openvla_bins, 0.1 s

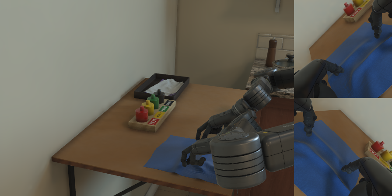R 241 164 1280, -11 92 38, -97 -18 15, 93, tips 16 -6 124, 23 100 126, 7 104 125, -10 40 66, -22 39 60. L 172 222 1131, -10 90 41, 81 31 -49, 96, tips 16 12 123, 24 -102 126, 7 -105 125, -10 -40 66, -22 -39 59. Base. Camera 1531, 1 -93 -36

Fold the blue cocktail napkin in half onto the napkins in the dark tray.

130 128 128 128 128 128 247 128 128 128 128 128 128 128 128 128 128 128 128 128 128 128 128 128 128 128 128 128 255 128 127 128 128 128 128 128 128 128 128 128 128 128 128 128 128 128 128
